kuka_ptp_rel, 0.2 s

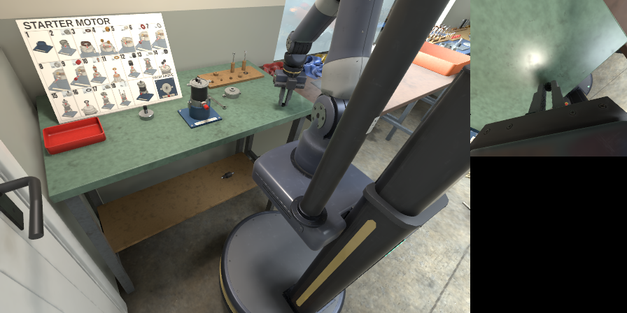R joints 20 25 115 0 40 10, 362 -110 881, 0 0 -100, -50 -87 0, 14. Torso joints 481. Base. Camera -227 519 1353, 59 -43 -69, -51 -85 9

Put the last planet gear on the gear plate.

PTP_REL {A1 -5.26, A2 -3.25, A3 -0.57, A4 -0.06, A5 3.84, A6 0.16}
GRIP(9.1)
